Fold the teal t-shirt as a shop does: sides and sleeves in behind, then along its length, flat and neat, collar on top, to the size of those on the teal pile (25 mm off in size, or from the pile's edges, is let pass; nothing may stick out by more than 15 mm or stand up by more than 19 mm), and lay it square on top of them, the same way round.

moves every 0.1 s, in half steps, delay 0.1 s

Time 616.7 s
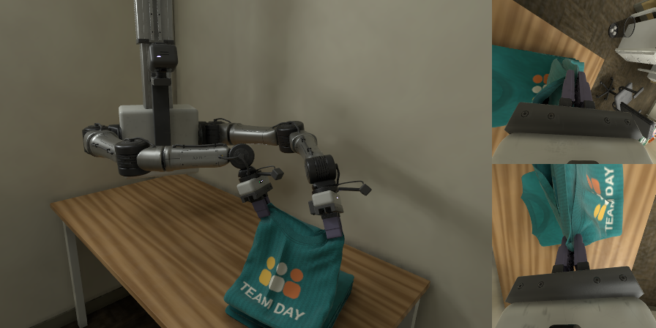C517 R518606469540588475447500415006e419571490 L561607441518582446452459422005e544564547

R479498477 L477500475 B493515500
R475500479 L475502477 B494515500
R475500477 L475500477 B494515500
R477498475 L479496475 B493515499
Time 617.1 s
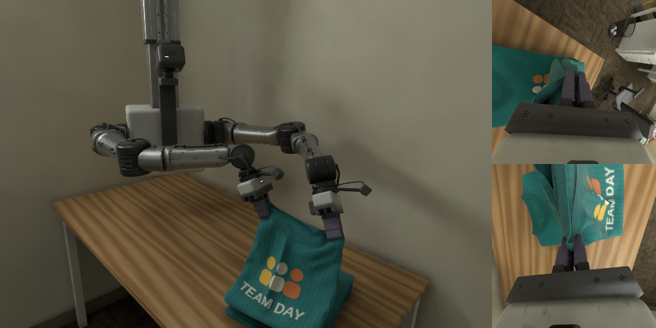C517 R518606468540588475447500415006e419571492 L561607441518582446452459422005e545565547

R479498481e475494487 L479500479 B493514500
R477500483 L479502481e479496479 B494513500
R479498481498498500500 L481500481 B495512500
R483498479 L485496479 B495512500
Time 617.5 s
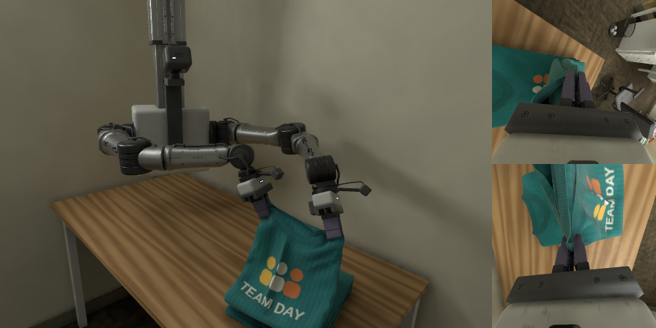C517 R518606469540588475447500415006e419570493 L561607441518582446452459422005e545564547

R485500483 L487502483 B496510500
R487500489 L487502487 B496509500
R487500489 L487500487 B497508500
R488500491 L489500489 B497506500
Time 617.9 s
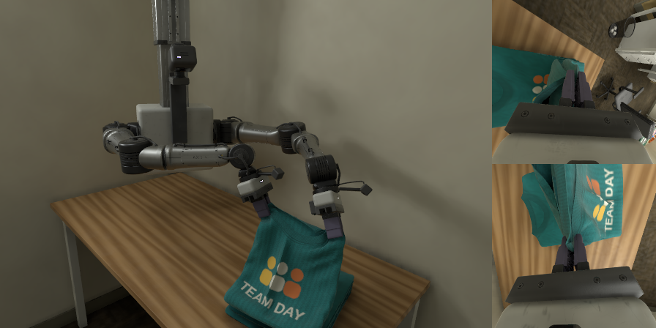C517 R518606469540588475448500415006e420571495 L561607441518582446452459422005e545565547

R494498494 L496498492 B498504500
R494498496 B499503500
L498502496
R496498496 L496500494 B499500501
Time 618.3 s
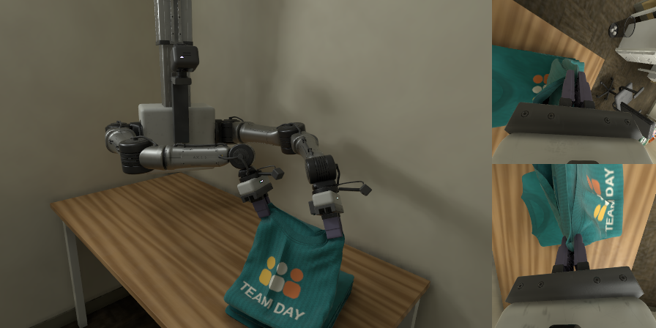C517 R518606469540588475448499415006e420571495 L561607441518582446452459422005e545566547

R488500493500502500500 L487500489500502500500 B500500505
R479500489500504500500 L475500481500504500500 B500500510
R473498483500506498500 L469500472500504500500 B500500515
R465498478500506498500 L460500468500506500500 B500500518
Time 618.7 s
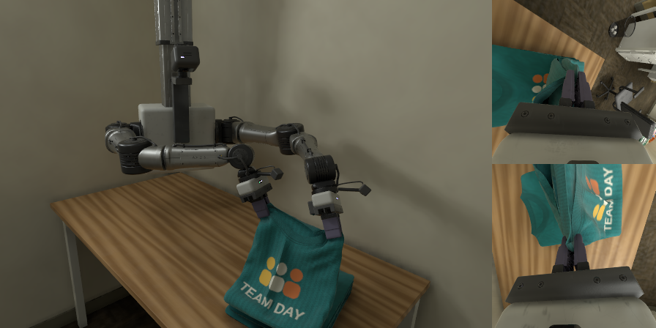C517 R518606469540588475447500415006e419571493 L561606441518582446452459422005e542567547

R461500476500506500500 L454502464498508500500 B500500519
R459500476500508500500 L452500461498508500500 B500500520
R461500476500508500500 L456500464500506500500 B500500520
R467500478500506500500 L462498468500506500500 B500500518
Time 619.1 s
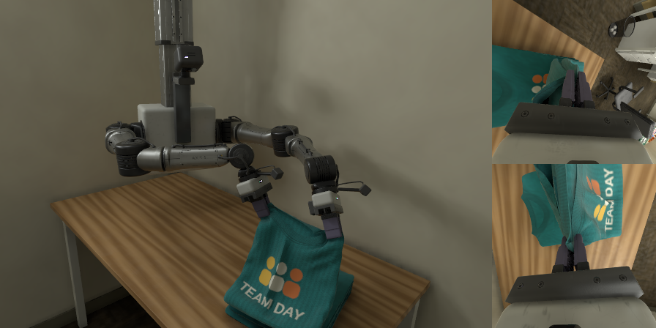C517 R518606469540588475447500415006e418571489 L561607441518582446452459422005e536569546

R473498483500504500500 L467500472500506500500 B500500514
R481498489 L477500481 B500500510
R488498493500502500500 L487500489 B500500506
R496500498 L496500496
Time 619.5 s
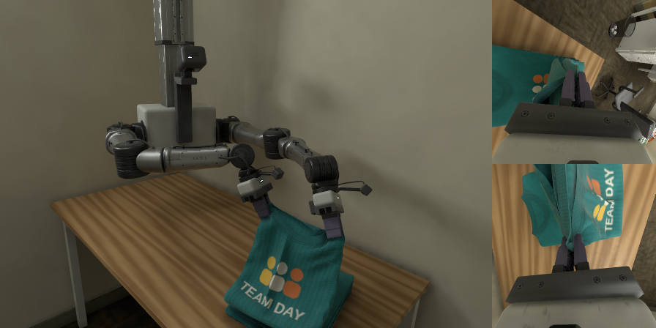C517 R518606469540588475448500415006e418571487 L561607441518582446453459422005e530570545

hold
hold
R500500500500500500500
L500500500
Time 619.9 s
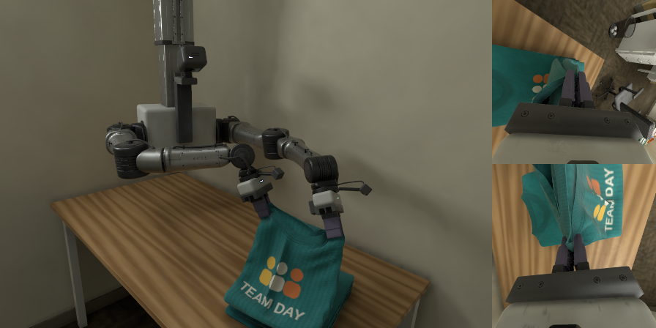C517 R518606469540588475447500415006e419571487 L561607441518582446453459422005e530570544

R502502502 L502502502
R502504504 L504504504
R504508508500500502500 L506508506500500502500
R507510512500500504500 L507510510502502502500
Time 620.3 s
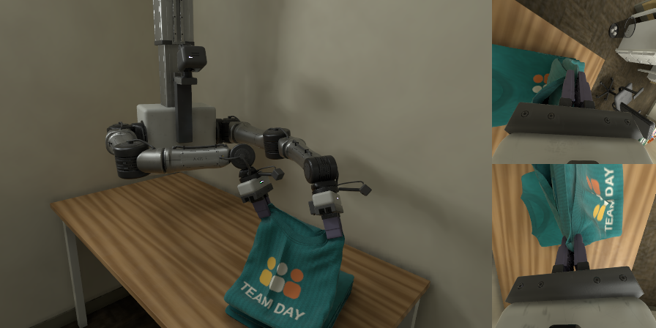C517 R518606469539588475447500415006e419572488 L561607442518582446453459422005e532570546

R511516517498500506500 L509516514502502504500
R511520521498500506500 L513518519502502504500
R513524525500500508500 L515524523504502506500
R515528527500500508500 L515526525504504506500
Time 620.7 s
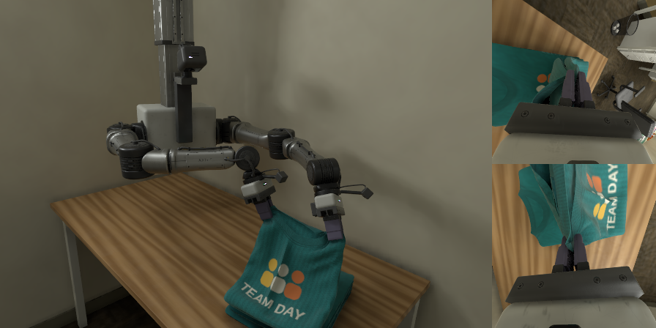C517 R520610473535590474447496415006e423573490 L564611445515584447453459422005e538572549

R517530527497500510500 L517528525504504506500
R517530527497498510500 L519528527504502506500
R517530527499500510500 L517532527504502506500
R517532527499500510500 L517532525504504506500
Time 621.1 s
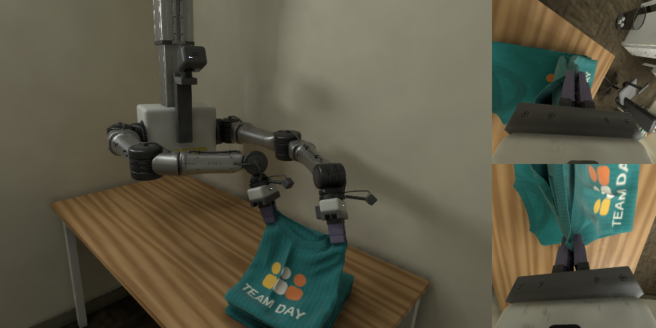C517 R524616478529592473447492415006e430575493 L567617451510586449453459422005e544575554

R517532527497500510500 L515530525504504506500
R515532525498500508500 L515532525504504506500
R515532525498500508500 L515534525504504506500
R515534525498500508500 L515534523504502508500
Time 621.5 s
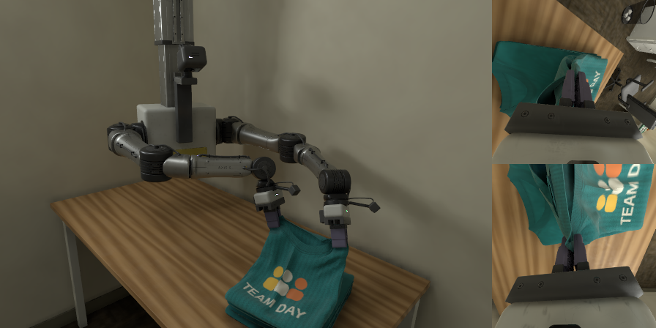C517 R528624484522593472448487416006e436578497 L571624457504588452452459422005e548578558

R515534525498500506500 L515532523504502508500
R515534523498500506500e527508521 L515532523504504506500
R513532523498500506500 L513534523504504506500
R513532523498500508500 L513534523504502506500
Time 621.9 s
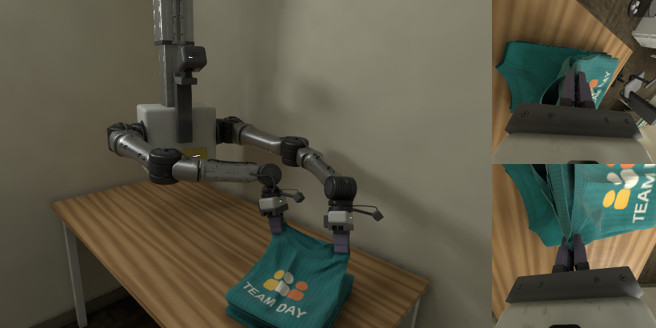C517 R531631489518594471448484416006e441580502 L573630461499589454452459422005e550583560

R513534525498500508500 L517534523504502506500
R515532523498500506500 L515534523504504506500e506512508
R515532523498500506500 L515532523504502504500
R513530521498500506500 L513528521504500502500
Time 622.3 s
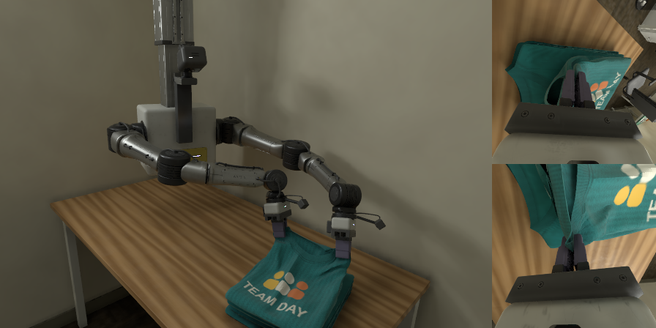C517 R533638494513594469448480417006e447584508 L576638466494590457452459422005e552586562

R513526521498500506500 L511526521504502502500
R511522519498500506500 L511522519
R507516514498500504500 L509518514502500502500
R506512508498500502500 L508514508
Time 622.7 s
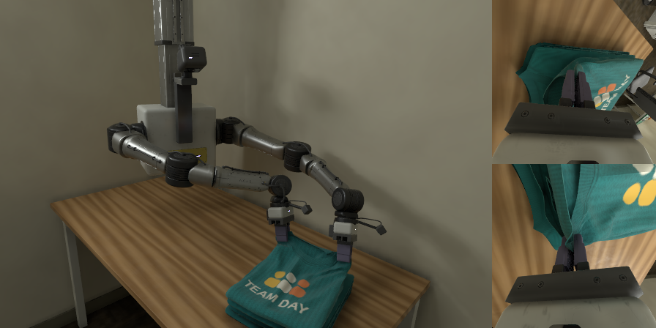C517 R536643498509594468449477417006e451587513 L579643470492591459452460422005e553588564

R504508504498500502500 L504508504502500500500
R504506504 L502504502
R502502502
hold
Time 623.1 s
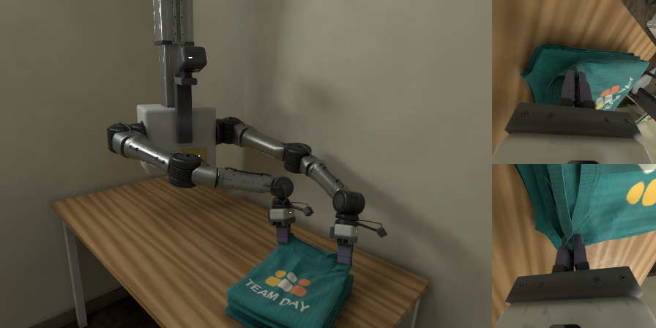C517 R537645499508594467449476417006e452588514 L579645471492591460452461421005e553589564

hold
hold
hold
hold
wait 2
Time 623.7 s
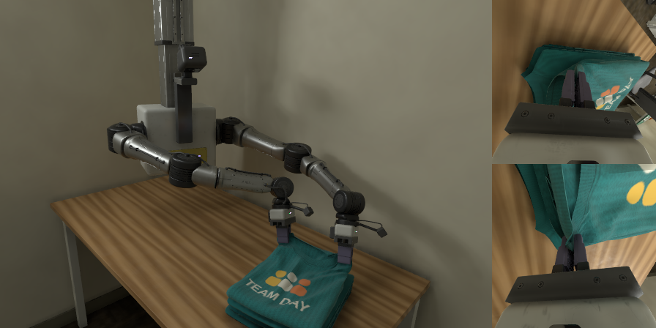C517 R537645499508594467449476417006e452588514 L579645471492591460452461421005e553589564

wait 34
R500506502 L500506502500500502500
R502512504 L502512504
R502514506 L502516504
R504514506 L502514504
R504514504 L502514504
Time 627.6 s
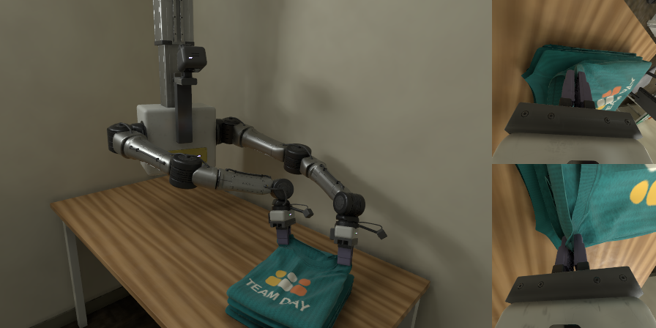C517 R537647500508594467449476418006e453589515 L580647471491591460452461422005e553590564

R502514504 L502514504
R502514506 L502514504502500502500
R502514506 L502514504
R502514504 L502514502
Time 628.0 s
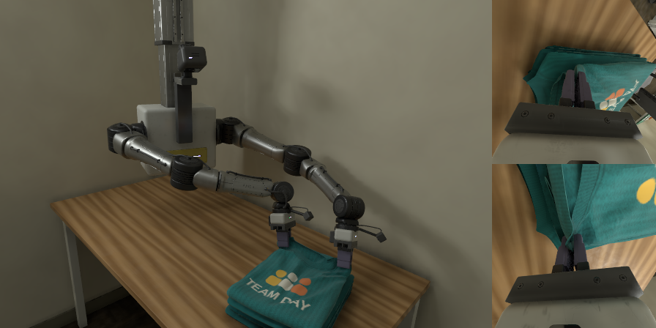C517 R537650501508594467449476417006e453591516 L580650472490591461452461421005e552592564

R502514502 L502514502
R502508502 L502510502
hold
hold
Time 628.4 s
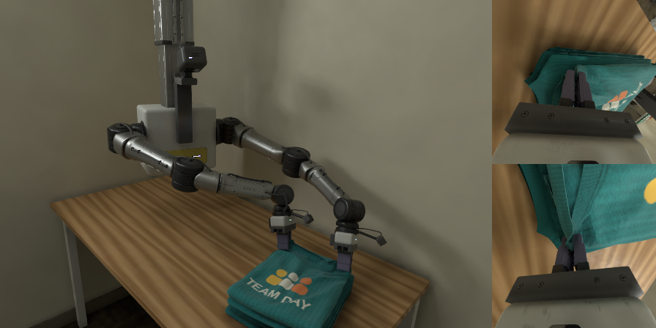C517 R538652501508594467449475418006e454592517 L580652473490591461452461421005e552593564

hold
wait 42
R500500500500500502512 L500500500500500500513
hold
R500502502500500500500
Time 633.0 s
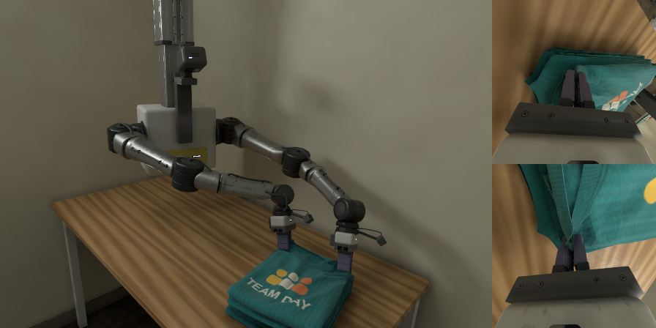C517 R538652501508594467449475418008e454592518 L580652472490591461452461421005e552593564

hold
hold
hold
hold
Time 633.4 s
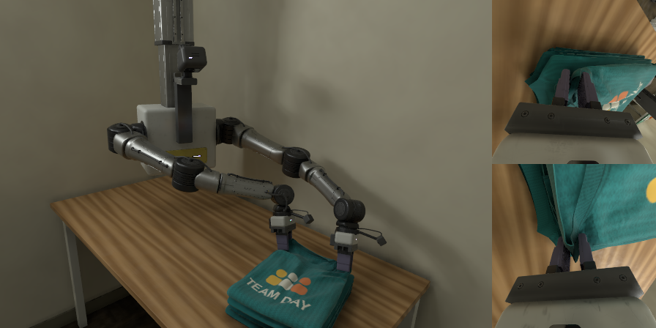C517 R538652501508594467449475418018e454593518 L580652473490591461452461421018e552593564

R502500502502500498500 L502500502502502498500
R504500506504500498500 L504500506506502496500
R505502514510500495500 L509502512510500495500
R511502523516500493500 L517502519514500493500
R513502527518500491500 L519504525518500491500
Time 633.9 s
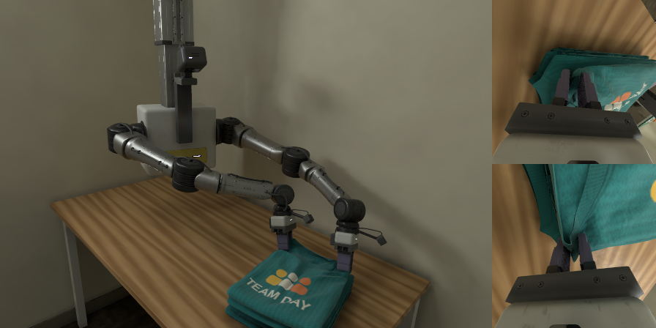C517 R539652503511595472448481416018e453593517 L582652474493594466451467420018e551592563

R513502529518500491500e498502498 L519504525519500489500
R511502527516500491500 L519504525519500489500
R513502527514500491500 L519502523514500493500
R513504527514500491500 L519500523512500493500
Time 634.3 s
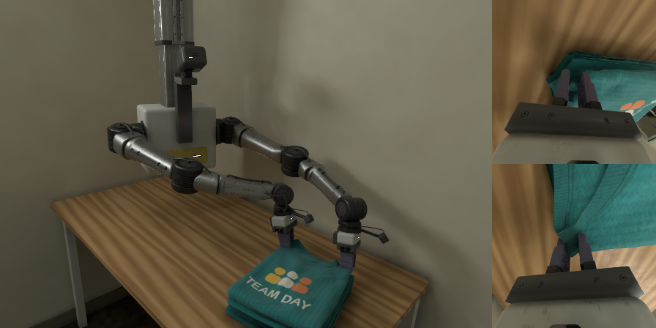C517 R541653510517597485448496415018e453594517 L586653480500598479448482416018e550591561

R513502529514500491500 L521500525512500493500
R511502523512500493500 L517502523512500495500
R507502514508500494500 L511502515508500496500
R504490508506500496500 L506490506506500496500
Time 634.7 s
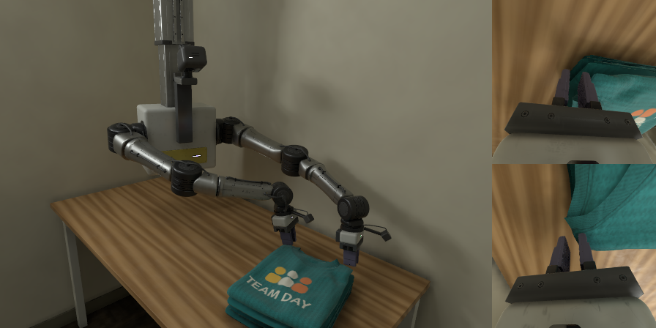C517 R544653514522597493448506415018e452596517 L590653484504599486448490415018e550591561

R500472504502500498512 L502472504502500498512
R500458498500500500500 L500458500500500498500
R500454496500500500527 L502454500500500498527
R498456498 L500456498e508466502
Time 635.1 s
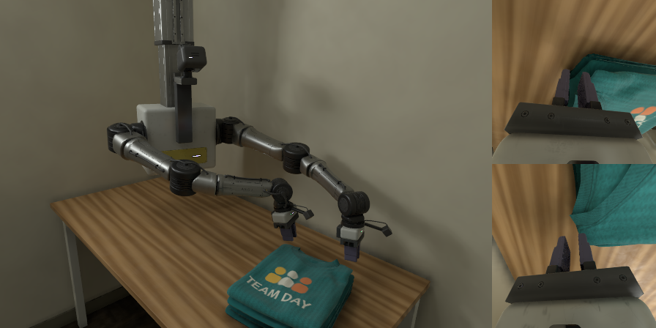C517 R544647515524597495448508415018e452593515 L590647485506599488448493415018e553586563

R496456496500500500540 L500458500502500500540e504466502
R498456496500500502535 L498456500502500498535e508474504
R498458498 L500456500e508478506
R500456500 L500456500
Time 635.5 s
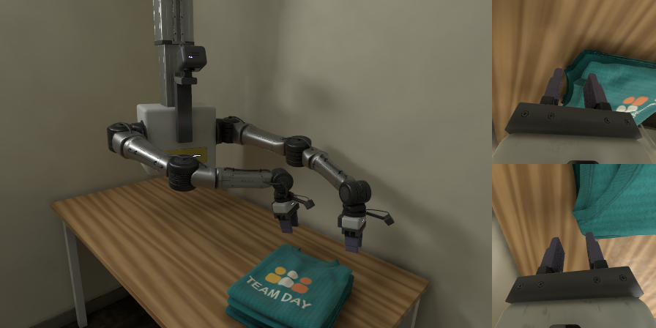C517 R543638514523597495448508415047e451588513 L590638485507599489448494415047e554580564

R498456498 L502456500500500498500
R498468496 L500468500
R500484498
R500498500
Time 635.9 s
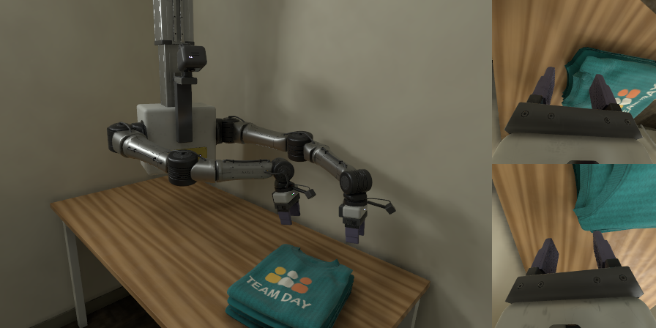C517 R543630513523597495448508415060e451585512 L590630485508599489448495415060e555576565

hold
hold
hold
R491500490 L490508497502500500492
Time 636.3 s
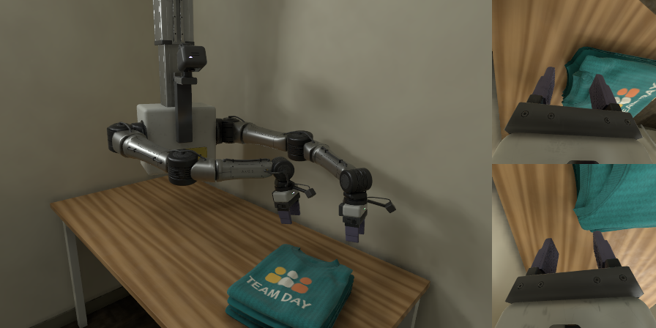C517 R543630514523597495448508415060e451585512 L590630485508599489448495415060e555577565

R481500481e479494477 L480516495504500500500
R473500473 L474520491504500500500
R473500473498500500500 L474518491504500500500
R475500475 L476516493504500500500
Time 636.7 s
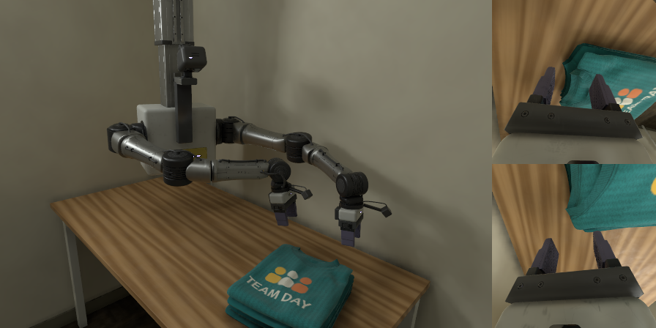C517 R538630509523597494447507415060e446584507 L585634483508599492448497415052e553578563

R477500477 L478518493504500502492
R477500475 L476518493504500502500
R475500475 L476518491504500500492
R475500475498500502500 L476518491504500500500
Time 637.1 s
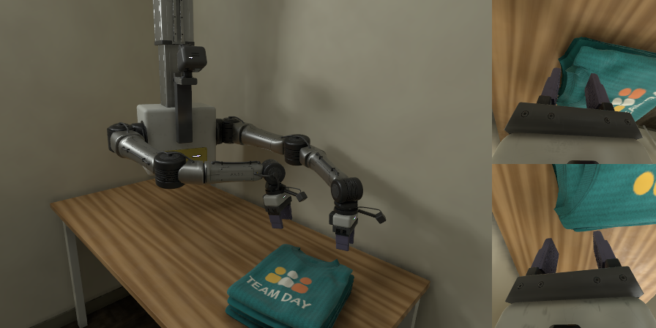C517 R533630504523597494448507415060e441584502 L581637482507600495448499415036e551580561

R475500475 L476518493504500500492
R477500475 L476518493504500500500
R477500475 L476518493504500500492
R475500475 L476518493504500500500
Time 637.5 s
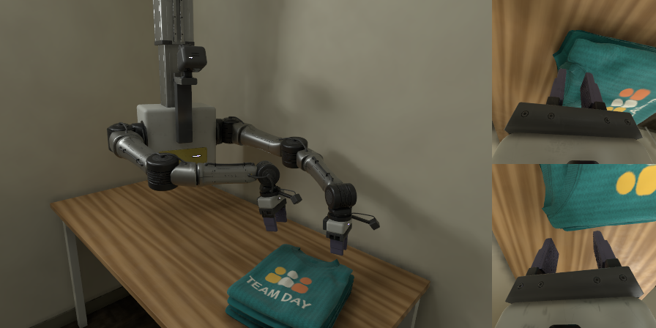C517 R528630498522597493447506415060e436585498 L576641480507600498448502415019e548582558

R475500475 L476518493504500500492
R475500477 L476520493504500500500
R477500479498500502500e479490485 L478518493504500500496
R485500485 L486510495
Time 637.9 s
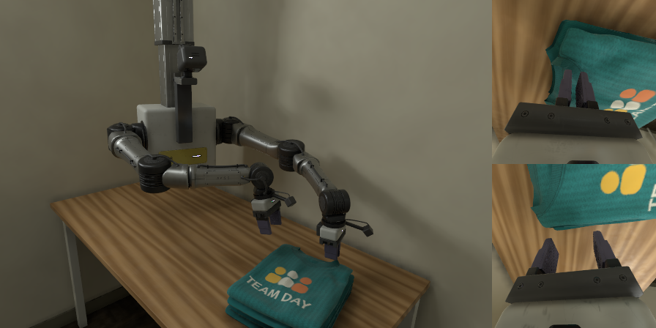C517 R523630493522597493447505415060e431584495 L571645479507600500448504415005e545585556

R496500494 L496502498500500500497
hold
hold
hold
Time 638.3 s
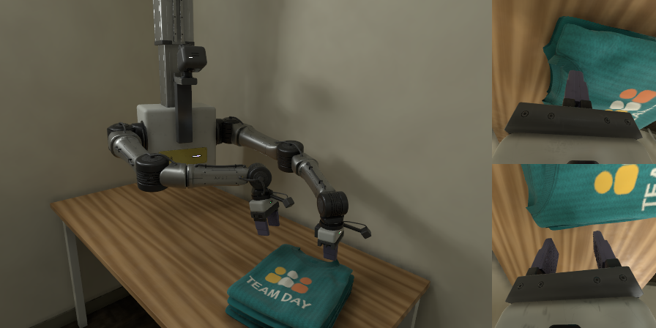C517 R523630493521597492447505415060e431584494 L570645478507600501448504415000e545585555

hold
L500504500
L502508500
L502516500
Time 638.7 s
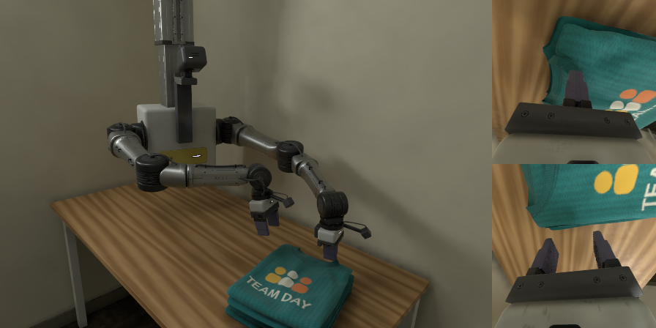C517 R523630493521597492447505415060e431584494 L570646478507600500448504415000e545585555

L504522500
L504526500
L506524500
L508522502
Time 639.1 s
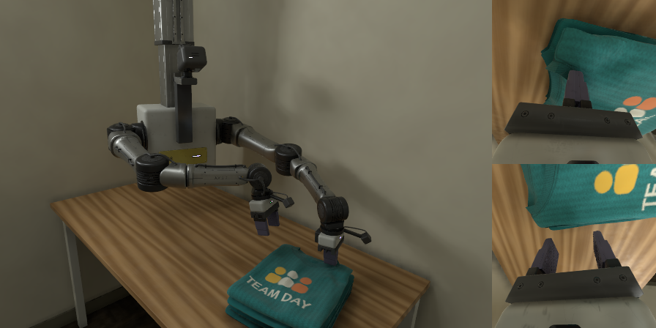C517 R523630493521597492447505415060e431584494 L571651478507600501448504415000e542589554

L508518506
L511510513e513496511
L515504519
L517502521
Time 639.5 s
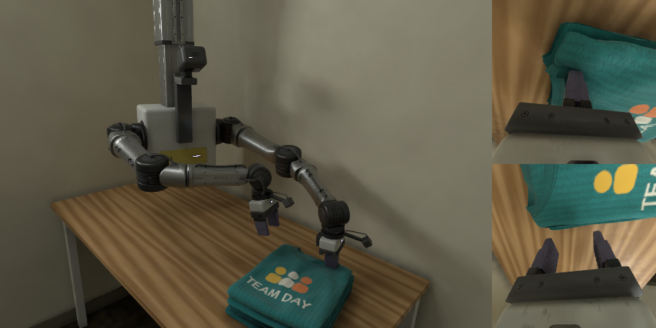C517 R523630493521597492447505415060e431584494 L573654481507600500448504415000e545589556

L515504523
L515504521
L515502521
L515502521
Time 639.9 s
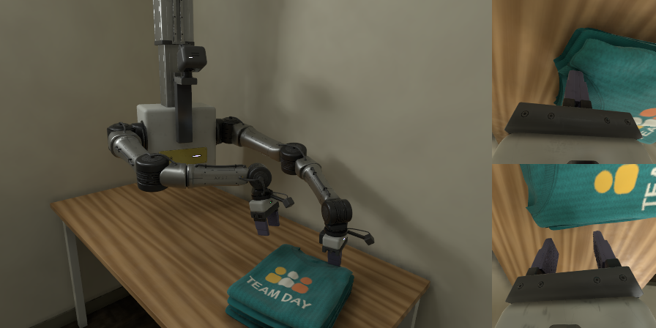C517 R523630493521597492447505415060e431584494 L577654485507600500448504415000e550588561

L515502521
L515504521
L513504519
L511502515
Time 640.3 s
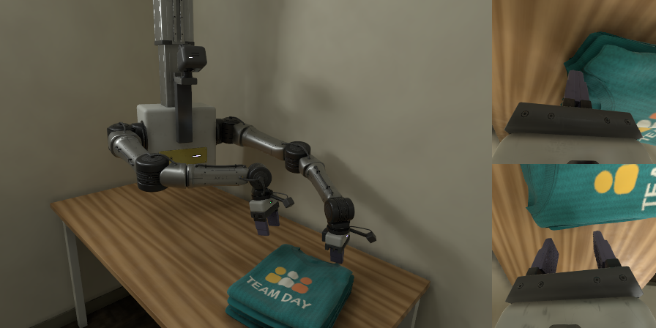C517 R523630493521597492447505415060e431584494 L580655489507600500448504415000e554588565

L508500508
hold
hold
hold
L502486496
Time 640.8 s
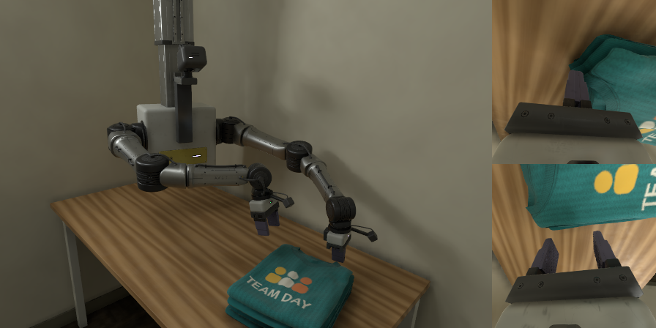C517 R523630493521597492447505415060e431584494 L581655490507600501448504415000e555588566

L506472492500500500540
L509464490498500500540
L510464491498500500540
L510464493498500500540
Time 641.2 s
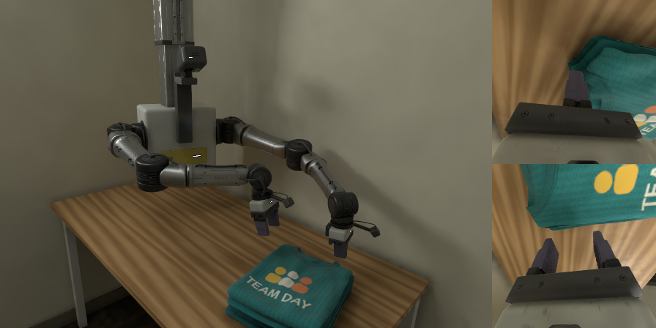C517 R523630493521597492447505415060e431584494 L582648489507600500448503415000e554585565

L508464492500500500540
L508464492500500500540
L509464490498500500540
L509466490498500500540e493476488
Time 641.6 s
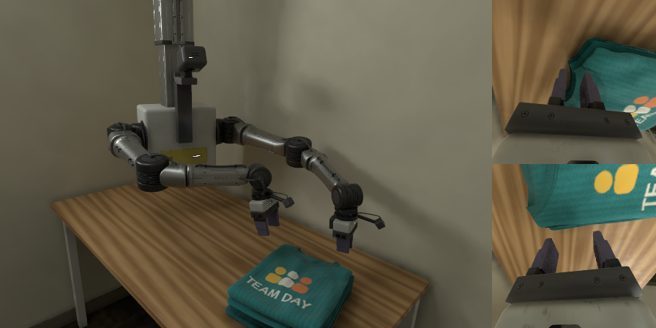C517 R523630493521597492447505415060e431584494 L584640487507600498448502415038e554582564

L509466490500500500536e487480487
L509462490e487486487
L506468492e490486491
L504480496
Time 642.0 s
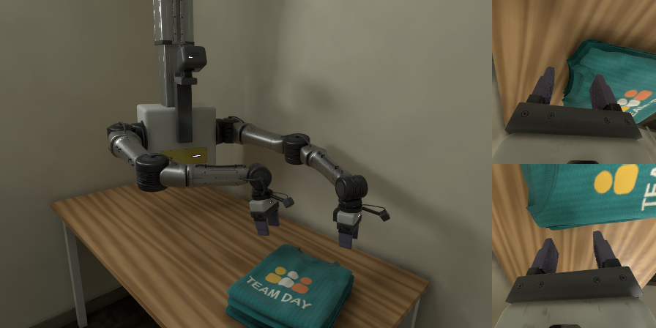C517 R523630492521597492447505415060e431584494 L586633485507600498447502415070e551578561

L502492498
L502496500498500500500
hold
hold
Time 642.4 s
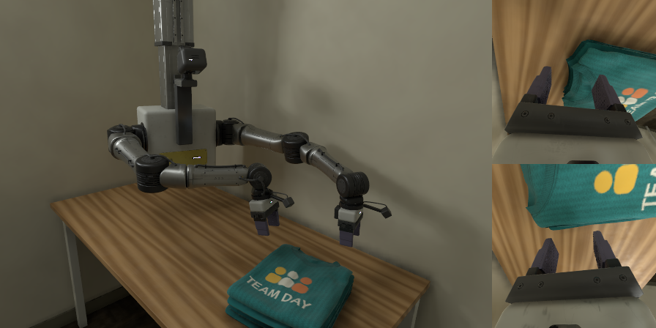C517 R523630493521597492447505415060e431584494 L586632485507600498447502415070e551577561

L498502500
hold
R500496500 L500498500
R500486500e500486500 L502486500e498486498
